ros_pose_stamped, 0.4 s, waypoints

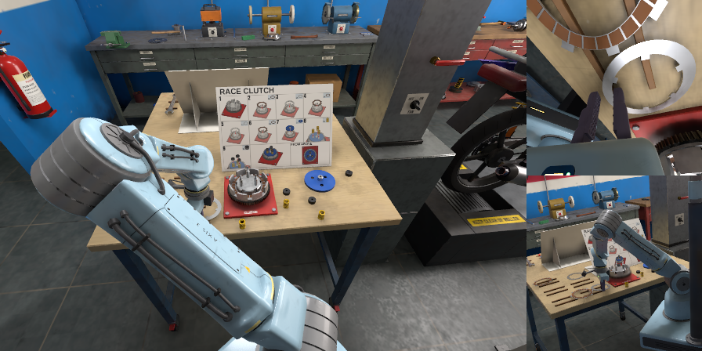R 493 -29 21, -1 11 -99, 69 -72 -8, 20. Head -40 42. Camera 4 131 611, 57 -48 -67, -64 -76 0
pose: {position: {x: 0.4926, y: -0.0286, z: 0.0210}, orientation: {x: -0.928, y: -0.369, z: -0.015, w: 0.051}}
gripper: {position: 0.0204}
head: {pan: -0.700, tilt: 0.732}

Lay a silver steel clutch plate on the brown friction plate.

pose: {position: {x: 0.4926, y: -0.0286, z: 0.0200}, orientation: {x: -0.928, y: -0.369, z: -0.016, w: 0.051}}
gripper: {position: 0.0084}
head: {pan: -0.697, tilt: 0.733}
